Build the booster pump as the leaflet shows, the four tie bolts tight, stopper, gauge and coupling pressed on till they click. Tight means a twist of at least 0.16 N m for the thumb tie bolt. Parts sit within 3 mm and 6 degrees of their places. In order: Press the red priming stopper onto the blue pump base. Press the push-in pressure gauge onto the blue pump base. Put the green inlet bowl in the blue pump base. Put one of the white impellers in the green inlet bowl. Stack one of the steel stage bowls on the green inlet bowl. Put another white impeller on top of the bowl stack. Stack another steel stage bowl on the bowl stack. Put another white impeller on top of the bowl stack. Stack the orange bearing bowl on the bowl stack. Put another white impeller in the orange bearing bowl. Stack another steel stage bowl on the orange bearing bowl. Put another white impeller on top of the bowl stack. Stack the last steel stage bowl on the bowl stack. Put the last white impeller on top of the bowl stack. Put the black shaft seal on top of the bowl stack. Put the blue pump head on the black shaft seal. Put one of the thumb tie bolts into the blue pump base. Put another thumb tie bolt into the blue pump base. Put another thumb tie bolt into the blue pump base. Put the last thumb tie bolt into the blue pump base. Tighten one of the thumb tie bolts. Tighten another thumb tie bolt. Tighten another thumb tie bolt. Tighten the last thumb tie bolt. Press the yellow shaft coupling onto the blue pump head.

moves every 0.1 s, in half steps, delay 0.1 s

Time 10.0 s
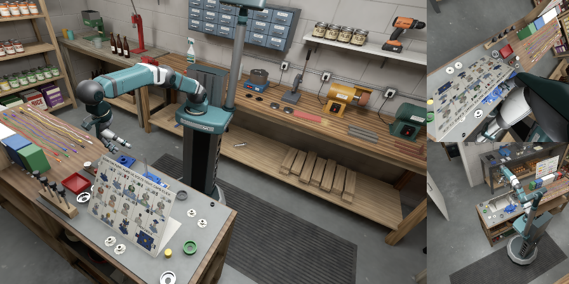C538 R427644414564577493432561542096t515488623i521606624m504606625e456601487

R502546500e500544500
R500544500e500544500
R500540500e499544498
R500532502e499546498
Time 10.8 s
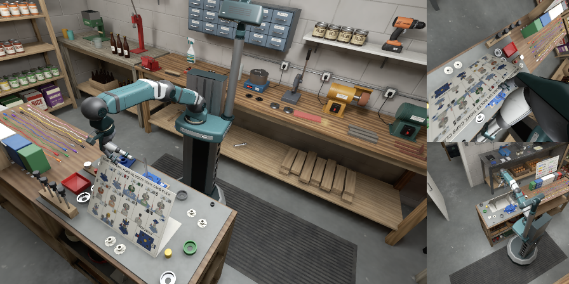C538 R427657414564577493432561542096t515488623i521606624m504606625e456618487

hold
R490504514500498498500
R477502527
R463502540501498496500
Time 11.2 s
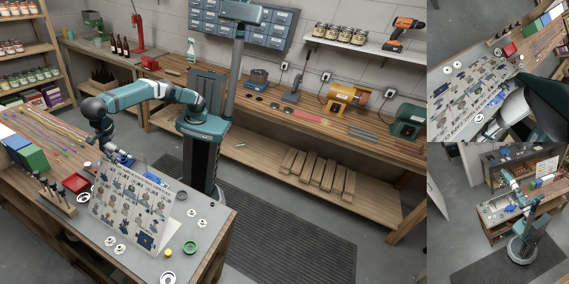C538 R426657416565576494432561541096t515488623i521606624m504606625e456617487

R460504544501496494500
R466502539
R475502527500498498500
R488502514500498498500
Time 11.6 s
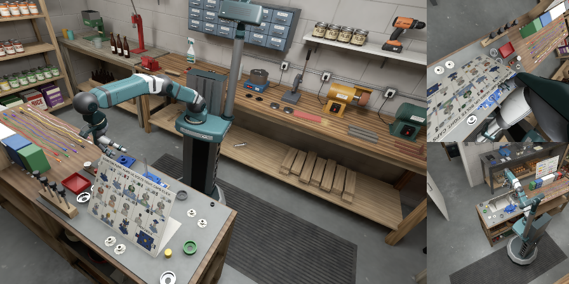C538 R418657424567574495433563540096t515488623i521606624m504606625e452613492

hold
R502504500
hold
hold
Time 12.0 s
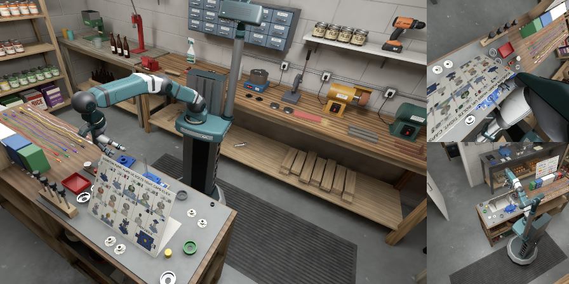C538 R417657425567574496434563540096t515488623i521606624m504606625e452613493

R500502500
Ri499500500m500493500
Ri497500500m500467494
Ri495500500m501445473
Ri495500500m502450457
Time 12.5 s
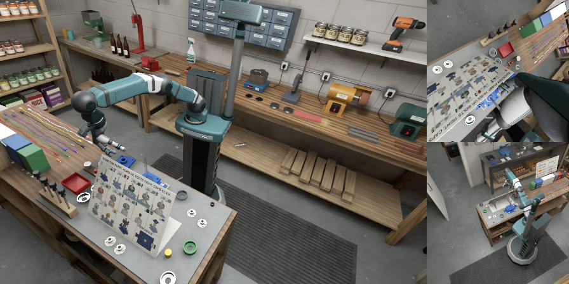C538 R417657425567574496434563540092t515488623i519606624m504583622e452613493

Rm502473461
Rm501492479
Rm500498492
Rm500499494
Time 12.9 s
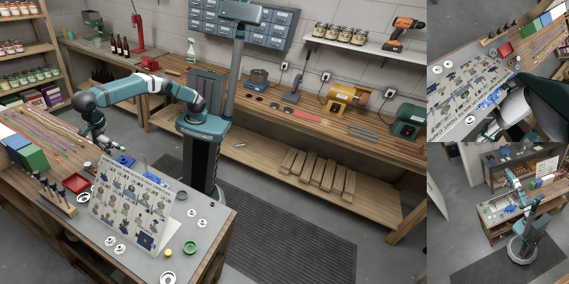C538 R417657425567574496434563540072t515488623i515605624m506544579e452613493

Rm500500496
Rt500503501i500494501
R487508511493498502500t500512502i500483502
R470514528486492505500t500511501i500484501
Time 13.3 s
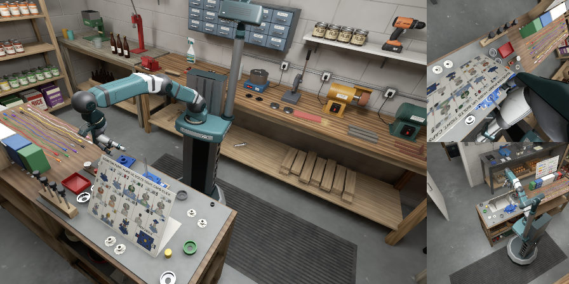C538 R417657425567574496433563540068t515489624i515601625m506544575e452613493

R453520548480486507500t500512500i500487500
R440528557476482513500t500509500i500488500
R433534564473482516500t500511500i500487500
R432538566474480520500t500512500i500488500
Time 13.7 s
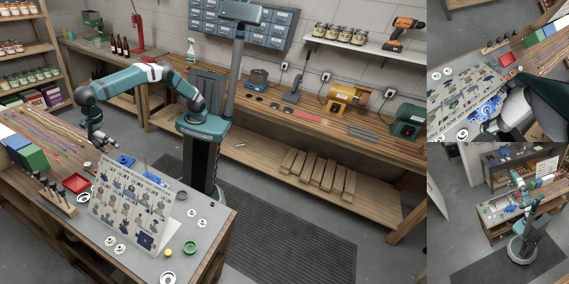C538 R406662435563577491426563522044t515505625i515582625m506544574e452603503

R430546567476478523500t500510500i500495500
R430552567479478526500t500510500i500497500
R430560565483480529500t500499500i500497500
R433566564485480529500t500509498i501485497m500500498
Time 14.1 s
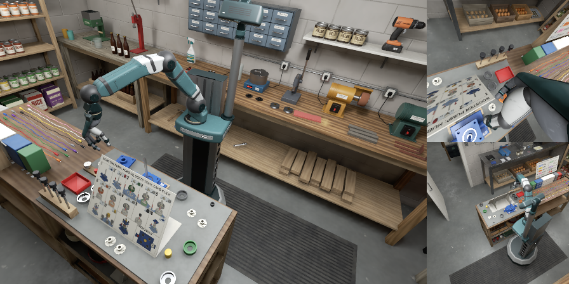C538 R391672449551585487414551500027t515517625i515574625m506544574e453595516

R436572560489482528500t500502500i500499500m501500500
R438578559491482529500t501515498i501489498m500500499
R440584557493484529500t500501500i499507501m500500501
R445588556495484530500
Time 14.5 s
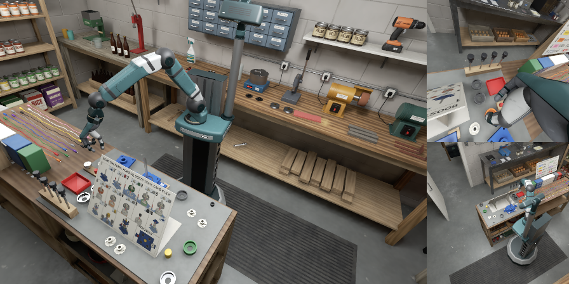C538 R377687461534593486407532485014t516525624i516564624m506544573e452593522

R446588553497486528500t499495501
R446590551499486529500
R449594549502486527500
R454600544502488525500
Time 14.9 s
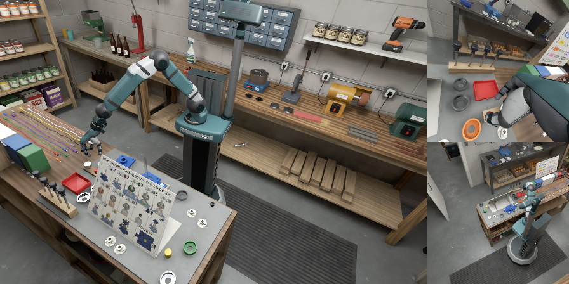C538 R365706472516598488404513474022t515521624i515572625m506544574e445597523

R465604535503492521500
R476606523502494515500
R486590513
R495568505
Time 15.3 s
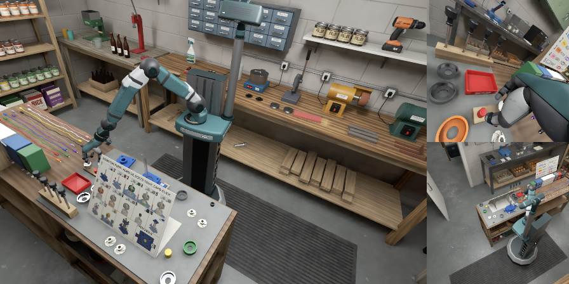C538 R358727478505599490405501468022t515521625i515572625m506544574e434606521

R500540502500500502500
hold
R500504500
hold
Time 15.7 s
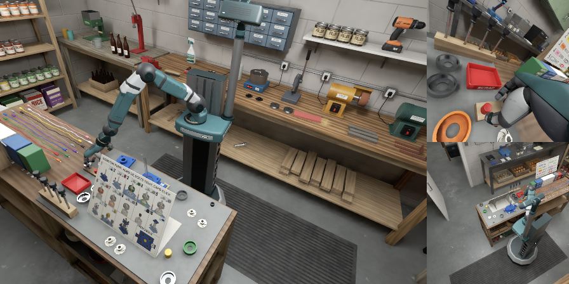C538 R358733478503599490405500468022t515521625i515572625m506544574e429612519

hold
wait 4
R500516498
R501528496
R501534494
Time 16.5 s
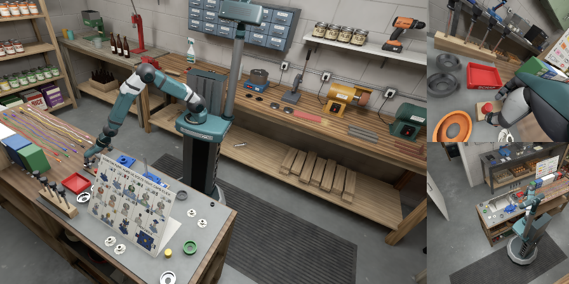C538 R358735478504599490405500468022t515521625i515572625m506544574e429613519

R501532494500498500500
R503522497
hold
hold
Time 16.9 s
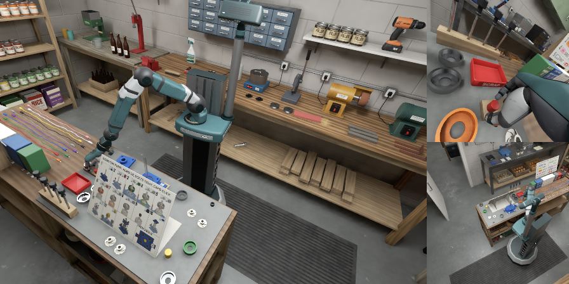C538 R358740477504599490405500467022t515521625i515572625m506544574e427616517

hold
Rt500513500i500489500
hold
Rt500513500i501488500
Rt500503499i500497499
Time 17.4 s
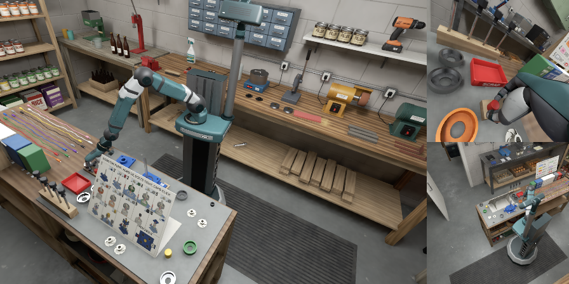C538 R358740477504599490405500467010t515530625i515565625m506544574e427616517

Rt501507497i501493497m500500498
Rt501512496i502488496m500500497
R500488500t501513496m500500497
R500464500m500500497
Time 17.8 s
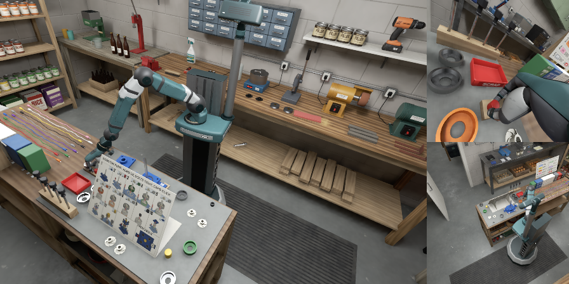C538 R358740477504599490405500467007t515531624i515563625m506544573e427616517

R509436498i502488496m500500497
R524416494500498500500m500500497
R545410486500494500500m500500497
R565416477500490500500
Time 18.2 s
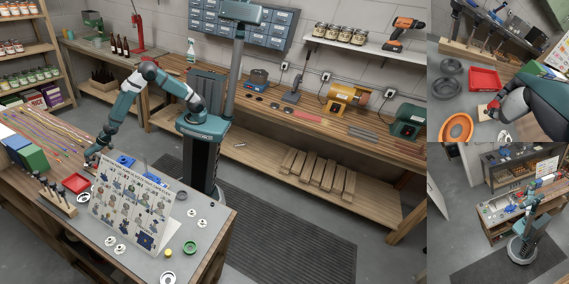C538 R360728476503599490406500467007t515532624i516562625m507544569e433608520

R579424472500488500500t502513496m500500497
R585428472500486498500
R588430470500484498500m500500497
R590432471500484498500
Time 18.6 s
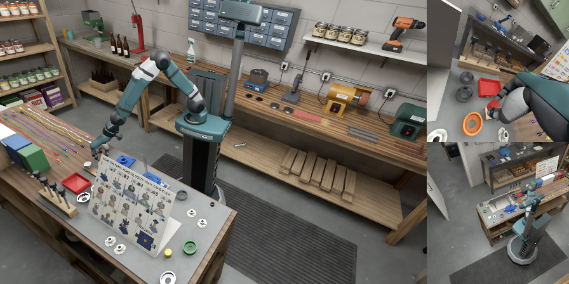C538 R376711472504599490409499459007t515532624i516563625m507544566e448594524

R590434469500484498500
R593436467500482498500m500501499
R597442464500480498500
R602448463500480498500
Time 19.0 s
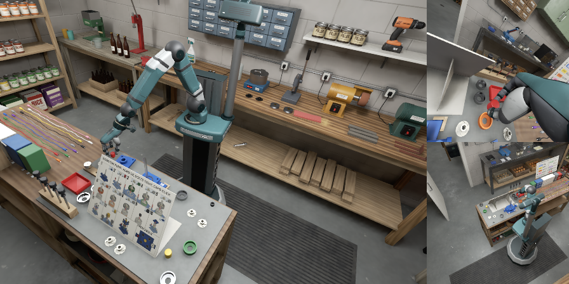C538 R394696466505599491414499449007t515532624i516563625m507544564e465585530

R606456462500478498500
R608464463500476498500
R611472461500474498500
R613480460500472500500
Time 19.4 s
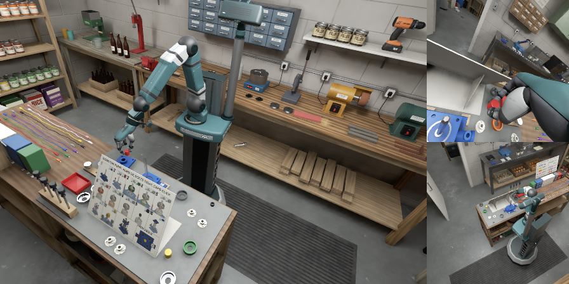C538 R415686460506599492423500436007t515532624i516563625m507545563e478581537

R615496459500472498500
R615514459500472498500
R604542462500474498500
R588570468498478500500
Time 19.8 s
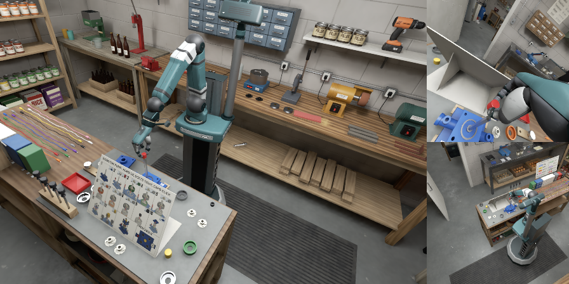C538 R438684453508600494438500422007t515532624i516563625m507545563e485580541

R566594475498484500500
R543608484500490498500
R525616492500494498500
R512614495
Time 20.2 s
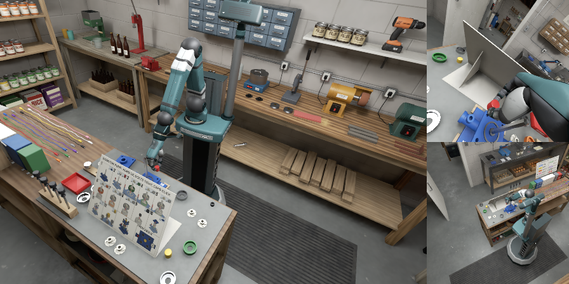C538 R451702449509599495448500415007t515532624i516563625m507545563e481582529

R505600497
R502578500
R502550500
hold
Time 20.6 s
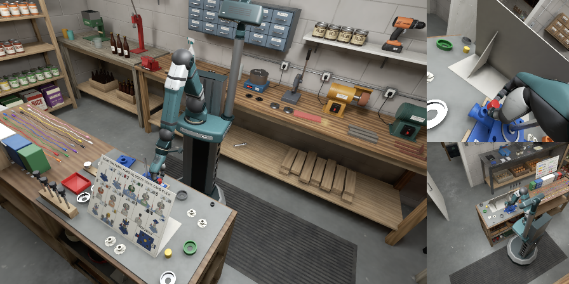C538 R452722448509599495449501414007t515532624i516563625m507545563e473590510

hold
hold
hold
R498506500
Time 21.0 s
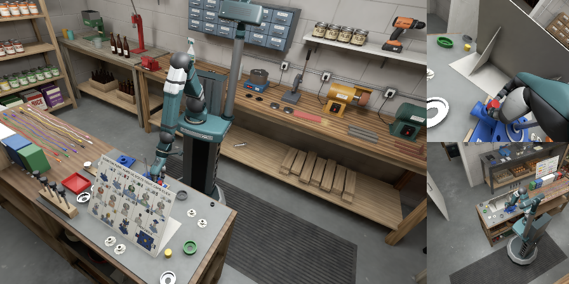C538 R453724448509599495449500414007t515532624i516563625m507545563e472592508

R498508500
R499512498
R498514500
R500514500
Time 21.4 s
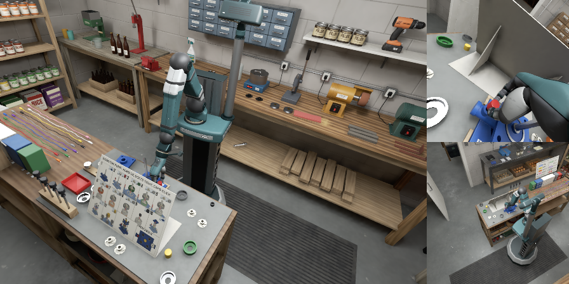C538 R452726448509599495449500414007t515532624i516563625m507545563e472593507

R500512500
R500512500
R500512500
R500512500
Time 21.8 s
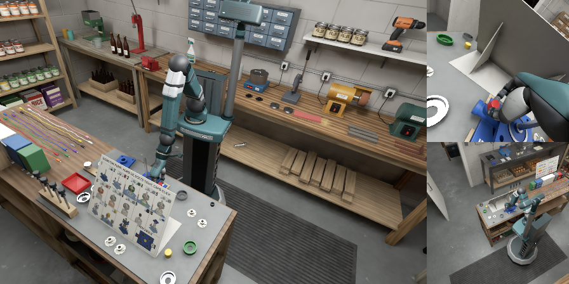C538 R452728448509599495449500414007t515532624i516563625m507545563e471594505

R500512500
R500512500
hold
hold
